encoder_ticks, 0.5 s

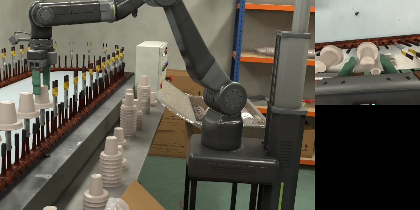R joints -29 44 52 0 84 29, 633 240 195, 0 0 -100, 0 -100 0, 66. Torso joints 436. Base. Camera 156 1491 454, 9 -97 -22, -99 -10 5
1721,2549,2638,2048,3006,2376,66,436,0,0,2048

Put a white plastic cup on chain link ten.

1715,2526,2652,2047,3015,2381,66,436,0,0,2048
